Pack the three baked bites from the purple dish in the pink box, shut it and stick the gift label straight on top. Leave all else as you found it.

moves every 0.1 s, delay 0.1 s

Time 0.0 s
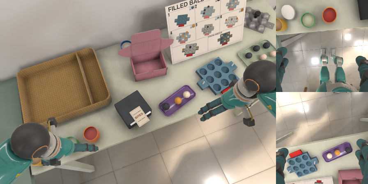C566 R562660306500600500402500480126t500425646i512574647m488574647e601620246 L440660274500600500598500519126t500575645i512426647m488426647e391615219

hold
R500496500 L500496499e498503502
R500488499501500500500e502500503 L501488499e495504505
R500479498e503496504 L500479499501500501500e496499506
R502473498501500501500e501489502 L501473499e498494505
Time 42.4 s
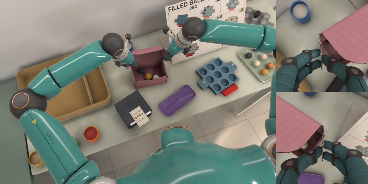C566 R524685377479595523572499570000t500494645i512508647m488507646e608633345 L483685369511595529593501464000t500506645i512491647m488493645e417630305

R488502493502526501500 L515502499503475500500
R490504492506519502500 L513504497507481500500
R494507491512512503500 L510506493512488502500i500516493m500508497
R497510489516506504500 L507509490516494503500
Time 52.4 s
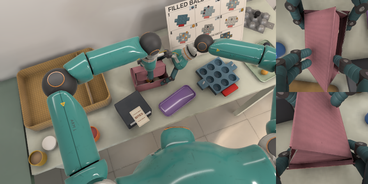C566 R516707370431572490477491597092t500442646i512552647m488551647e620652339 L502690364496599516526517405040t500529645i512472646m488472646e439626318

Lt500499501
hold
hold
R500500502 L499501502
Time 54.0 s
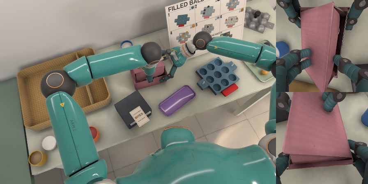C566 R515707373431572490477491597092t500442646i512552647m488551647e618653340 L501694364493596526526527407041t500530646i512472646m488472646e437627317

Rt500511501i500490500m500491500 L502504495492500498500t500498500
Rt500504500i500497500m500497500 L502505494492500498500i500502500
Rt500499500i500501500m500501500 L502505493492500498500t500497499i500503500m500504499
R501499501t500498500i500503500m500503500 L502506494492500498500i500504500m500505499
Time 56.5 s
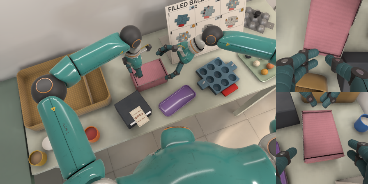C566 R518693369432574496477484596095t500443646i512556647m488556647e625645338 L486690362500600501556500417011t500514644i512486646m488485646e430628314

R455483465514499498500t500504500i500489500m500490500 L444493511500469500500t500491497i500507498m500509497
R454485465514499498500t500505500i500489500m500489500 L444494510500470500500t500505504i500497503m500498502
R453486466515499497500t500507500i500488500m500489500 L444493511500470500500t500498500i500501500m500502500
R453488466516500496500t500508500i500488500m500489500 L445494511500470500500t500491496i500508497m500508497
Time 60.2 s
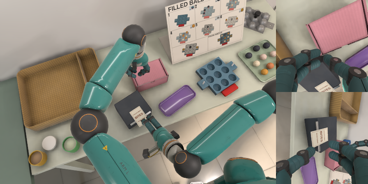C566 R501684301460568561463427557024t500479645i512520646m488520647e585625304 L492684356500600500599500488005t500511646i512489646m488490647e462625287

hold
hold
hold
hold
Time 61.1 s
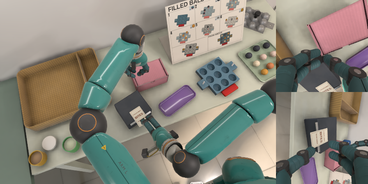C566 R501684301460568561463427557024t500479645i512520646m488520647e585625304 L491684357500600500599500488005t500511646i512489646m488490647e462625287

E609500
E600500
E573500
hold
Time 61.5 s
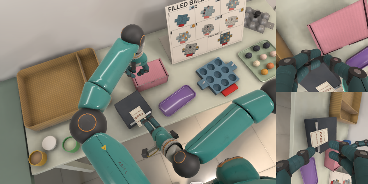C566 R500684301460568561463427557024t500479645i512520646m488520647e585625304 L491684357500600500599500488005t500511646i512489646m488490647e462625287

hold
hold
hold
hold
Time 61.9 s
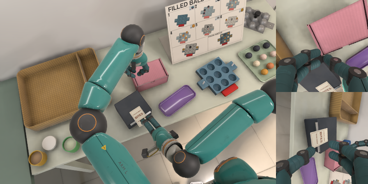C566 R501684301460568561463427557024t500479645i512520646m488520647e585625304 L491684357500600500599500488005t500511646i512489646m488490647e462625287

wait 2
R500504501 L500500507
R500510503 L501500516
R501519506 L502499526
R501525508 L502499532
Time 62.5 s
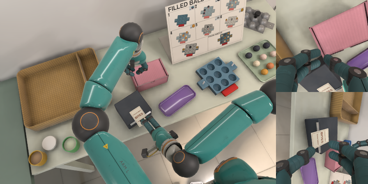C566 R500686301460568561463427557024t500479645i512520646m488520647e585626304 L490684360500600500599500488005t500511646i512489646m488490647e464626289

R501526510500499500500 L501499528
R500523512 L501499519501501501500
R499517513 L500499510
R499509514t500504500i500497500m500496500
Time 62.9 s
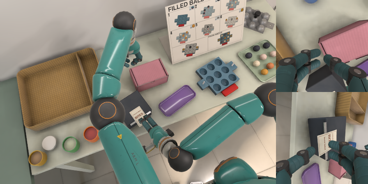C566 R498697305459568561462427557024t500479645i512520646m488520647e584633304 L485683370500600500599500487005t500511646i512489646m488490647e474628296

R499503513t500505500i500496500m500495500
R499500510m500495500
R500498506t500505500i500496500m500495500
R500496503t500505500i500496500m500495500
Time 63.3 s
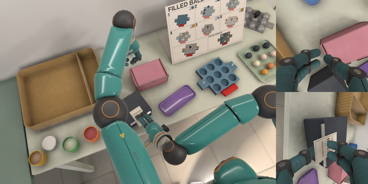C566 R495699310459568561462427557017t500483645i512517646m488516647e583634304 L484683371500600500599500487005t500511646i512489646m488490647e475628296

R500496500t500505500i500496500m500495500
R500496497t500505500i500496500m500495500
R500497496t500505500i500496500m500495500
R500498496t500505500i500496500m500495500
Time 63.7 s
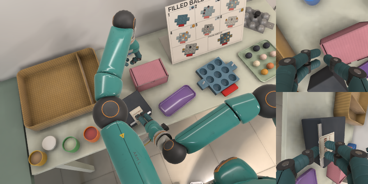C566 R495698310459568561462427557006t500488645i512513646m488511647e583633304 L484683371500600500599500487005t500511646i512489646m488490647e475628296

R500499497t500505500i500496500m500495500
R500499498i500496500m500496500
Ri500496500m500499499
Rt500502499i500498500m500497499
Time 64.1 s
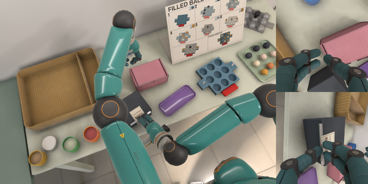C566 R496697309459568561462427557000t500492646i512508646m488508648e583633304 L484684371500600500599500487005t500511646i512489646m488490647e475628296

Rt500505498i500499499m500495498
Rt500508496i500497498m500492497
Rt500507497m500493497
R500498500t500505498i500498499m500494498
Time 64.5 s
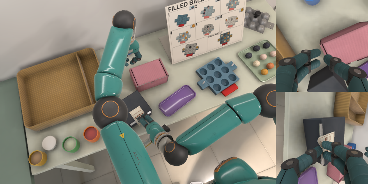C566 R496697309459568561462427557000t500493646i512507646m488507647e583633304 L484684371500600500599500487005t500511646i512489646m488490647e475628296

R500495500t500504498m500495498
R500490500500500499500i500499499
R500485499
R501480496t500503499
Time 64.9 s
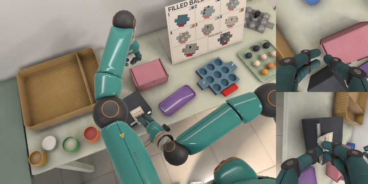C566 R496695309460568561462427557000t500494645i512508646m488506647e583631304 L484684371500600500599500487005t500511646i512489646m488490647e475628296

R501477493m500497499
R502472490i500497499
R504470490500501500500
R510477500501502500500
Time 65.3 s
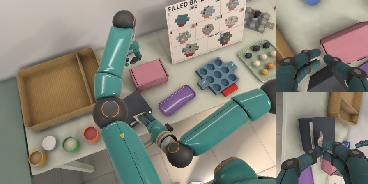C566 R498684307460568561462427557000t500494646i512508646m488506647e585624304 L484684371500600500599500487005t500511646i512489646m488490647e475628296

R517487514501503500500e513496499
R525498530502504499500e516504501
R530505542502505499500e515508501
R532509546502506499500
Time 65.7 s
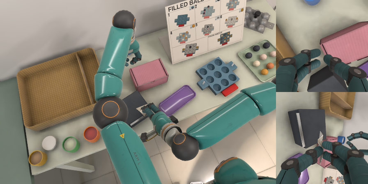C566 R501678315462567564465426557000t500494646i512508646m488506647e590622306 L484683371500600500599500487005t500511646i512489646m488490647e475628296

R533507547503506499500
R533509547503506499500
R532509547502506500500
R531509544502505500500
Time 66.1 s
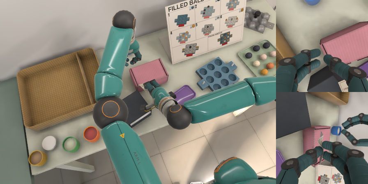C566 R503681341468564570470423557000t500494646i512508646m488506647e594626309 L484684371500600500599500487005t500511646i512489646m488490647e475628296

R528508540503504499500
R521505530502503499500
R513503519501502500500
R506501509501501500500
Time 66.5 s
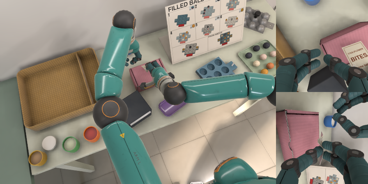C566 R505685362473562573475422557000t500494646i512508646m488506647e593631309 L484684371500600500599500487005t500511646i512489646m488490647e475628296

hold
hold
R500501499500499499500 L504501499
R500503500500498497500 L509503499501500499500
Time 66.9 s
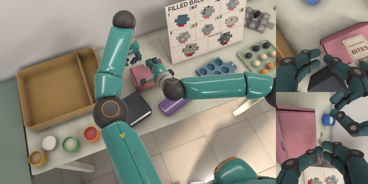C566 R505685364473562574475421556000t500494646i512508646m488506647e593632309 L484683371500600500599500487005t500511646i512489646m488490647e475628296

R500506500499496495500 L515504498502500499500
R499508499499494495500 L520506496503500500500
R499510498499495496500 L524507495503500500500
R500512497500497497500 L525507496503500499500
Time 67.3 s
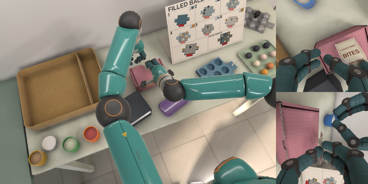C566 R505687364472561574468422553000t500494646i512508646m488506647e593632309 L490685373499600502599501487005t500511646i512489646m488490647e477629297

R500514495500498498500 L525508496503500499500
R499514495 L523508495503500499500
R499510496 L517510494
R499507497 L510512494502500500500
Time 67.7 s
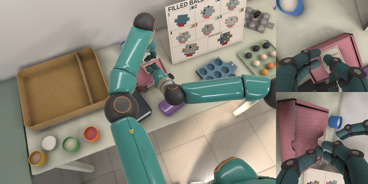C566 R506693363471561574464422551000t500494646i512508646m488506647e593634310 L500689376498600507599503487005t500511646i512489646m488490647e482630300

R500505499 L504513494
L500512495
R500500501 L499511497
R500500502 L500510498
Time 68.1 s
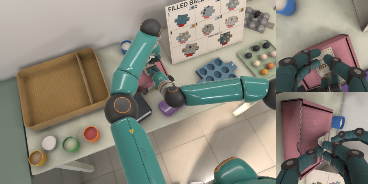C566 R506695362471561574464422551000t500494646i512508646m488506647e593636310 L504694375497600509599504488005t500511646i512489646m488490647e481632300

L500508499
Ri500498500m500498500 L500506500
Rt500501500i500499500m500499500 L500505500
Rt500499500i500501500m500501500 L500504500
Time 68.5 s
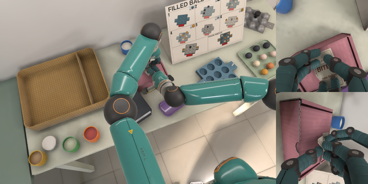C566 R506695362471561574464422551000t500494646i512508646m488506647e593636310 L504697375497600508599504488005t500511646i512489646m488490647e481634299

Rt500498500i500502500m500502500
Rt500496500i500504500m500504500
Rt500495500i500505500m500505500
Rt500492499i500505500m500507499
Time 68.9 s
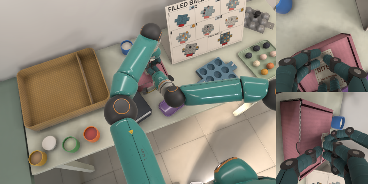C566 R506695362471561574464422551000t500492646i512510646m488508647e593636310 L504698375497600509599504488004t500511645i512489646m488490647e481634300

Rt500492499i500502500m500505499 Lt500502500
hold
Rt500496500m500501500 Lt500502501
Rt500499500
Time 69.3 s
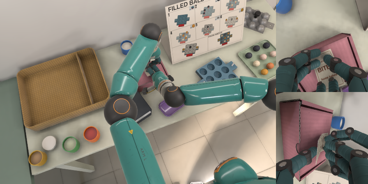C566 R506696362471561574464422551014t500483645i512514646m488514646e593636310 L504698375497600508599504488005t500511645i512489646m488490646e481634300

hold
Rt500501500 L499504500
R500499499t500502500 Lm500499500
R500500498 L499506501
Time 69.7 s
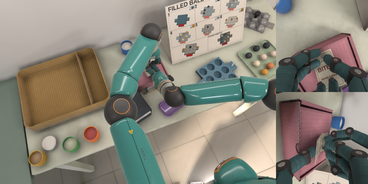C566 R506695362471561574464422551015t500482645i512514646m488514647e593636310 L504698375497600509599504488004t500511645i512489646m488490646e481634299

R500500497t500502500
R499500495t500503500 L499507501m500499501
R498500495 Lt500503502m500498501
R498499494t500503499 Lt500504502
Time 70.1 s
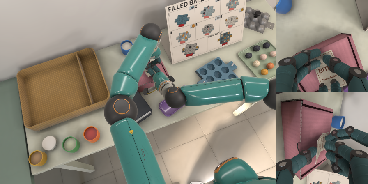C566 R507695361471561574464422551014t500483646i512514646m488514647e594636310 L504698375497600509599504488003t500510645i512489646m488490646e481634300

R498499493
R497499493t500503498 L499507501
R497499493 Lt500505503m500498502
R497498494t500503498
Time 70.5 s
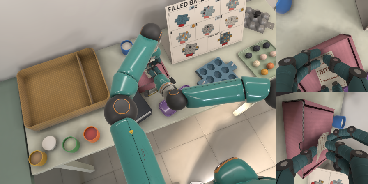C566 R508696360472561574464422551013t500484646i512514646m488514647e595635310 L505698375498600508599503487003t500510645i512489646m488490646e481634300

R496498494 Lm500497502
R499499498t500499500
Lt500505502
R500501501 Lt500506502
